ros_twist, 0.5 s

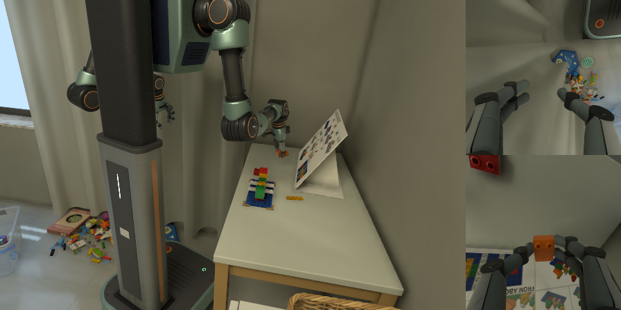R 471 -306 86, 35 -6 -93, 76 60 25, 25, tips 0 -21 145, 12 22 146, -12 22 147. L 332 278 135, 34 9 -94, -94 13 -33, 43, tips 0 31 145, 12 -30 147, -12 -30 147. Base. Camera -663 -698 569, 80 45 -40, 52 -86 6

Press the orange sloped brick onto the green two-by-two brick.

right_twist: {linear: {x: -0.002, y: 0.001, z: 0.001}, angular: {x: 0.00, y: -0.01, z: -0.01}}
right_gripper: {position: 0.011}
right_thumb: {thumb_x: 0.000, thumb_y: 0.000, thumb_z: 0.000}
right_index: {index_x: 0.000, index_y: 0.000, index_z: 0.000}
right_middle: {middle_x: 0.000, middle_y: 0.000, middle_z: 0.000}
left_twist: {linear: {x: 0.001, y: 0.000, z: 0.000}, angular: {x: 0.00, y: 0.00, z: 0.00}}
left_gripper: {position: 0.043}
left_thumb: {thumb_x: 0.000, thumb_y: 0.000, thumb_z: 0.000}
left_index: {index_x: 0.000, index_y: 0.000, index_z: 0.000}
left_middle: {middle_x: 0.000, middle_y: 0.000, middle_z: 0.000}
cmd_vel: {linear: {x: -0.001, y: 0.000}, angular: {z: -0.001}}
